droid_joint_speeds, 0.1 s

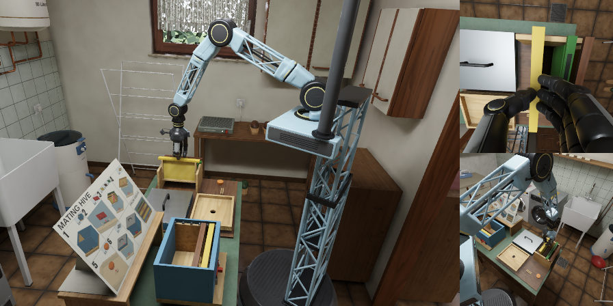R joints -18 58 -1 96 4 25 73, 716 204 243, 0 1 -100, 51 -86 -1, 0, tips 0 -12 176, 30 11 178, 0 11 178, -30 11 178. Torso joints 832. Camera -323 1296 1012, 48 -76 -45, -83 -56 6

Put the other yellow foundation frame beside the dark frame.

[-0.02, -0.40, -0.03, 0.14, 0.01, 0.26, -0.01, 1.00, 0.000, 0.000, 0.000, 0.000, 0.000, 0.000, 0.000, 0.000, 0.000, 0.000, 0.000, 0.000, 0.000]
